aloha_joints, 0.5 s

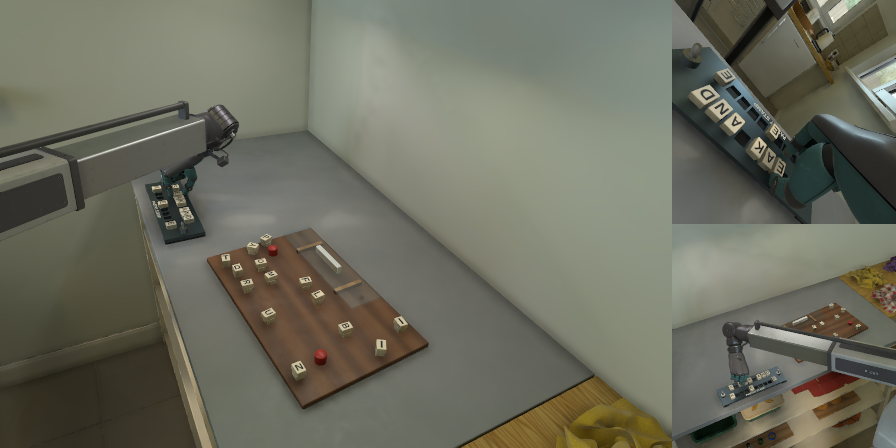R joints -21 85 315 35 -109 -142, 686 350 30, 3 25 -97, -95 29 5, 2, tips 15 31 122, 16 64 122, 7 33 70, -8 29 64, -17 31 57. Torso joints 631. Base. Camera 215 -700 654, 60 59 -54, 72 -69 6
[-0.361, 1.484, 0.315, 0.618, -1.895, -2.483, 0.03, 0.015, 0.031, 0.122, 0.016, 0.064, 0.122, 0.007, 0.033, 0.070, -0.008, 0.029, 0.064, -0.017, 0.031, 0.057, 0.631, 0.000, 0.000, 0.000]

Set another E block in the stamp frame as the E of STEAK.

[-0.362, 1.484, 0.315, 0.618, -1.894, -2.482, 0.05, 0.015, 0.029, 0.122, 0.016, 0.065, 0.123, 0.007, 0.032, 0.071, -0.009, 0.029, 0.064, -0.017, 0.031, 0.057, 0.631, 0.000, 0.000, 0.000]
